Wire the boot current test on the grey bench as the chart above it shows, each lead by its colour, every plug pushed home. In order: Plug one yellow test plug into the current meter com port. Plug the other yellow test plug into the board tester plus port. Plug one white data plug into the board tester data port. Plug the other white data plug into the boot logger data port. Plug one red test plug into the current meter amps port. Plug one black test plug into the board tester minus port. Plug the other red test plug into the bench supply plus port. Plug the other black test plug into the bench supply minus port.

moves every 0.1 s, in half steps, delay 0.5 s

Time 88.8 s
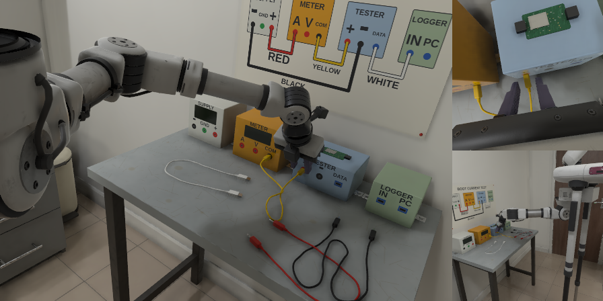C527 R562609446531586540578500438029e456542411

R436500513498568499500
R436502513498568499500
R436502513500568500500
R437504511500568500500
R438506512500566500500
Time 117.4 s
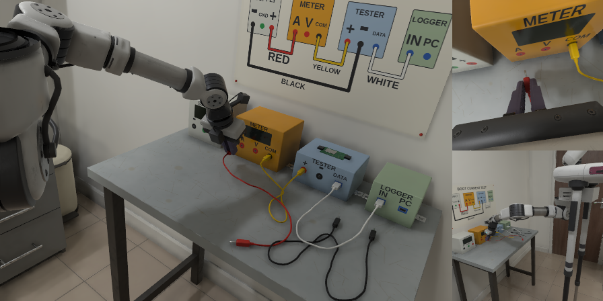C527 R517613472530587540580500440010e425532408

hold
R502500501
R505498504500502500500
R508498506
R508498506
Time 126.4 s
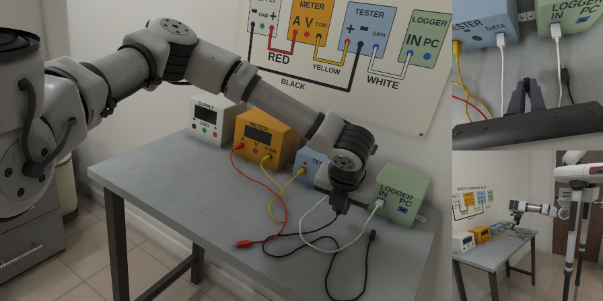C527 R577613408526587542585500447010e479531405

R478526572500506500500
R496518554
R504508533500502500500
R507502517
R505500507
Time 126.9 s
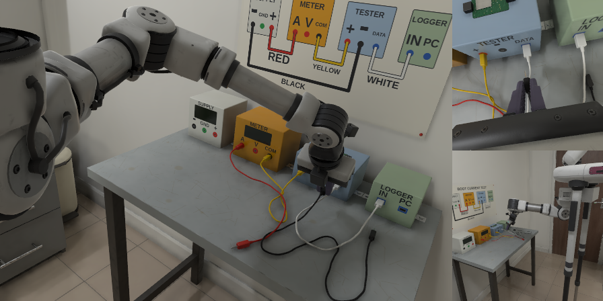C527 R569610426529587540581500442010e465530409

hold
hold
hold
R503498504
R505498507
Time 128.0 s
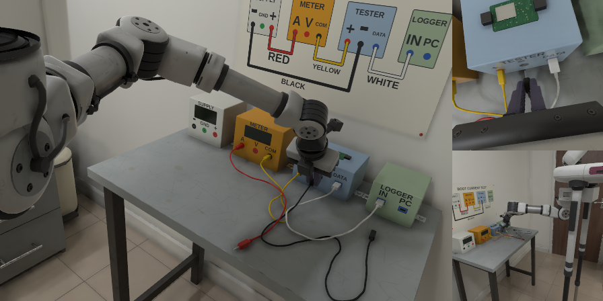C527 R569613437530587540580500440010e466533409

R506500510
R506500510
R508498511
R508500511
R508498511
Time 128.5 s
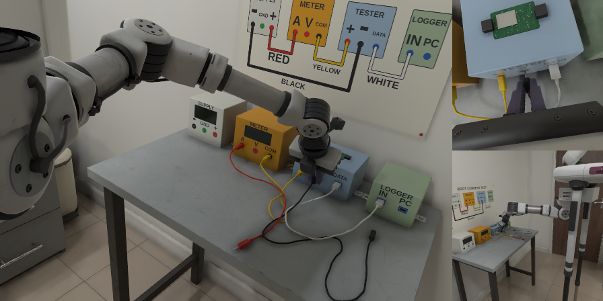C527 R571613439530587540580500440010e468534409

R509500513
R513500515
R512500517
R507500508
R503500504
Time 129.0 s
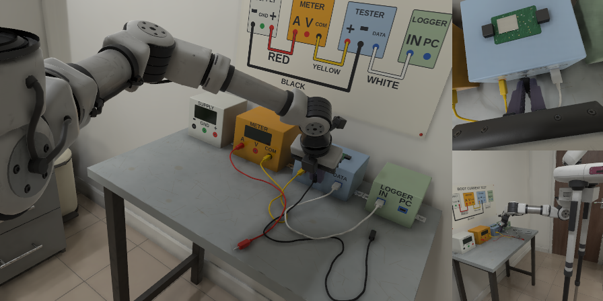C527 R572613441530587539580500440010e469534408

hold
hold
R500500500500500500500
hold
hold
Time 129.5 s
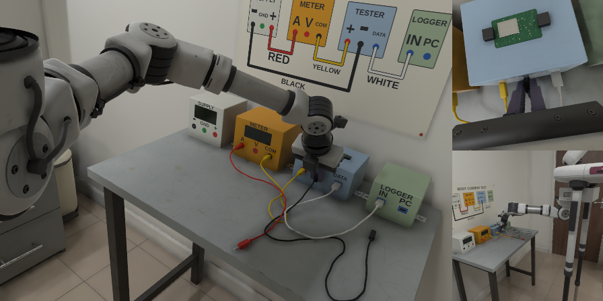C527 R573613442530587539580500440010e470535408

hold
R500500500500500500519
hold
hold
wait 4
R499494497
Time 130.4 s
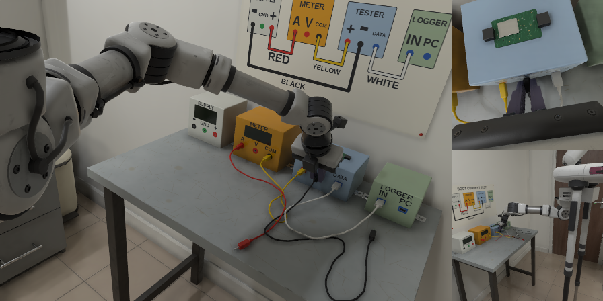C527 R573613442530587539580500440010e469535408

R497484496501500498500
R490470488501502498500
R484458479501506498500
R479460474502518501500
R478474472502532501500
R474490472500544500500
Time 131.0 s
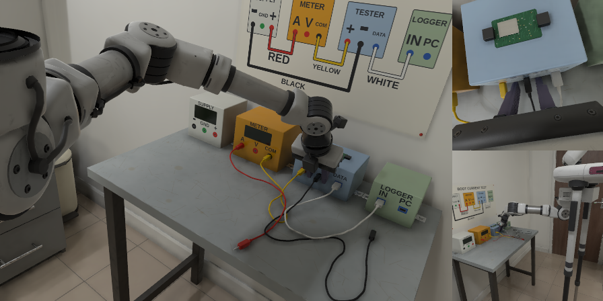C527 R573612441530587539580500440029e469534408

R471498468497556501500
R469500467499564502500
R468500465500568500500
R468502465500568500500
R468502465500568500500
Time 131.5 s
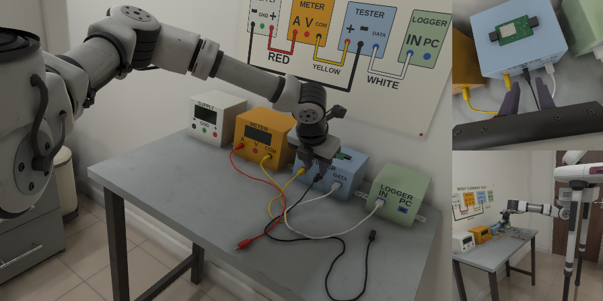C527 R568604436535586537571501430029e461528409

R468502465499568502500
R468500465499568502500
R469500463500568500500
R469502463500568500500
R468502465499568502500
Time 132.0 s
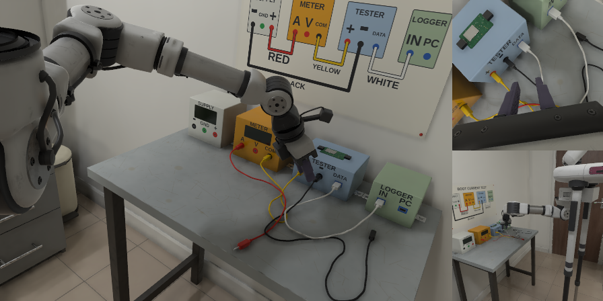C527 R559604426549586510517501401029e442532410

R468502465499568502500
R468502465500568500500
R468502465500566500500
R468500465499566502500
R468500465499568502500
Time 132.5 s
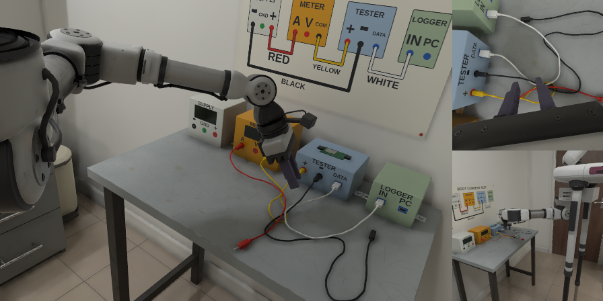C527 R551604417546587480457502410029e436543410

R469500463500568500500
R468500465500566500500
R468500465499566502500
R470500465499568502500
R470502465502568501500
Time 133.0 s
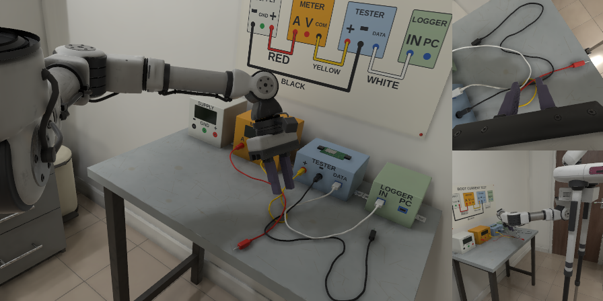C527 R542604408525587458413501450029e440547411

R468502465502566501500
R468500465499566502500
R467500466499566502500
R469508467501562503500e527476500
R475520470502556501500e525468499
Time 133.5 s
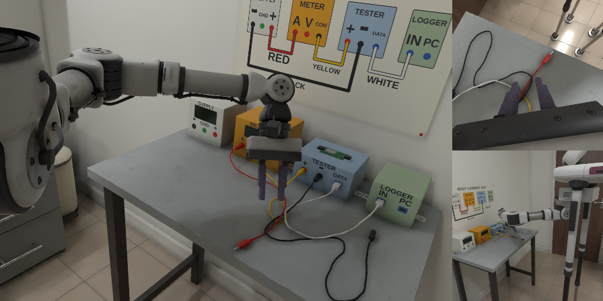C527 R534605399496587451400501510029e448547411

R480532477500544500500e521482499
R487540485500528500500
R493538492500514500500
R499524497500506500500
R500512500
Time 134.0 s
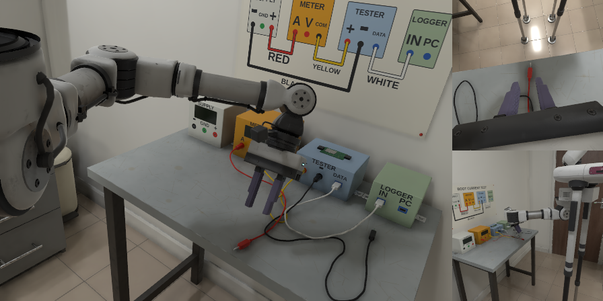C527 R526606390469587462422500563029e455543411

hold
hold
R498500499
R496504498
R495510496499500502500
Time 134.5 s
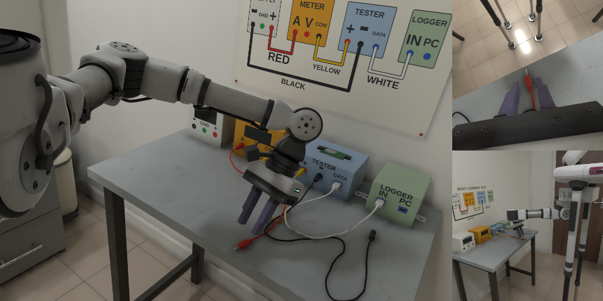C527 R523614387462587469436500577029e457545411

R495520493
R495528493
R495530496
R496528498
R500520500
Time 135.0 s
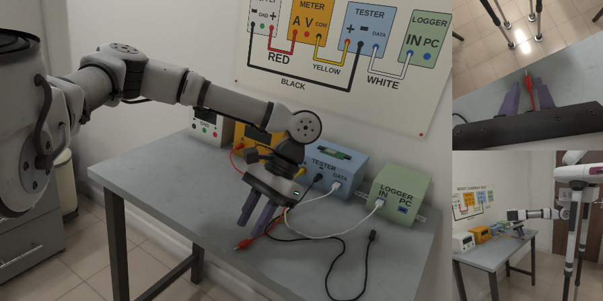C527 R523615386462587468436500577029e457545411

R502510501
R500504500
hold
R500500500
R500500500500500500470
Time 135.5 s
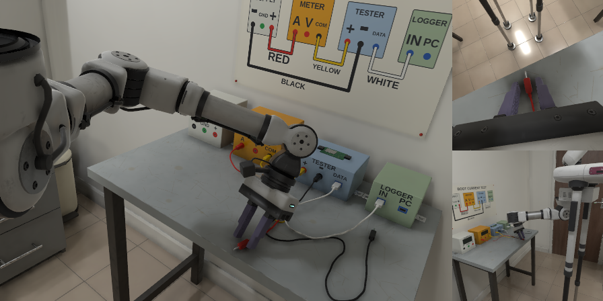C527 R522622385462587468436500577029e457549410

hold
hold
hold
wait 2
R500496500
R500482500
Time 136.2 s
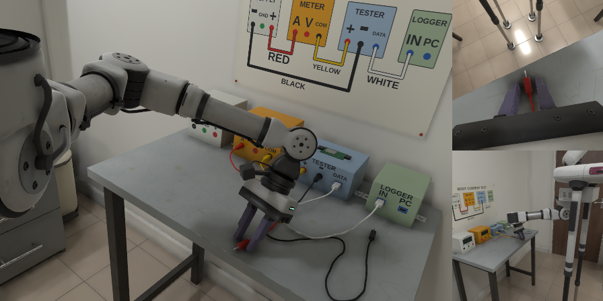C527 R522623385462587468436500577025e457549410

R500466500
R500458500
R500460500
R500474500
hold
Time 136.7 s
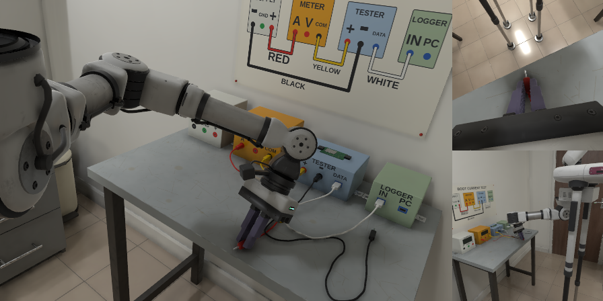C527 R522622385462587468436500577010e457548411

hold
hold
R499492506499492502500
R497480516500484500500
R491470531500470500500
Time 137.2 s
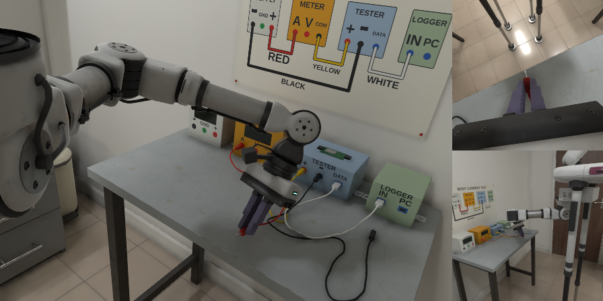C527 R522614385462587468436500577010e456544411

R486466547500456500500
R483474558500444500500
R482486565500438500500
R480496568500434500500
R480500568500432500500
